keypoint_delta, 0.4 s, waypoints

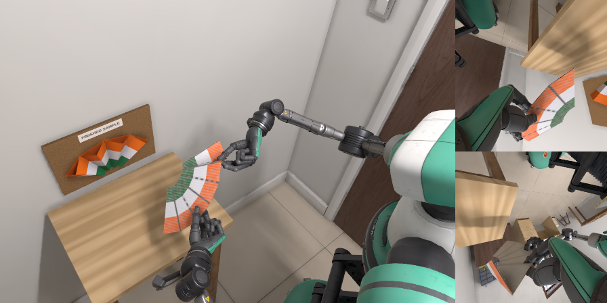R 31 747 661, -89 -2 -45, 33 64 -69, 0, tips 14 41 124, 23 50 125, 6 51 125, -10 43 56, -22 42 50. L -29 802 523, -20 -26 95, -49 -81 -32, 0, tips 14 -43 124, 17 -54 125, 6 -52 125, -10 -40 61, -21 -40 56. Base. Camera 1002, 5 73 68, 100 -6 0

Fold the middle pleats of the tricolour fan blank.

R498496503502505496503506497t504532483i495481490m499486492r500500500l500500500 L499497498498501500502510502t506466481i502518492m499517489r500499495l500499497 B500500500
